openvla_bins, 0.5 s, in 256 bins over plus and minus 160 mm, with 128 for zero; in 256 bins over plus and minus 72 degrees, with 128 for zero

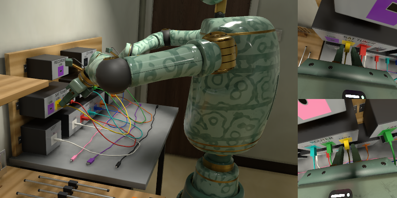R -228 -80 1391, -70 63 34, 22 -27 94, 24. L -309 10 1072, -70 62 35, 23 -27 94, 24. Base. Camera 531, 7 -95 -29

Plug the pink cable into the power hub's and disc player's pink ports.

171 95 150 127 148 135 55 168 113 105 129 106 121 55 128 128 128
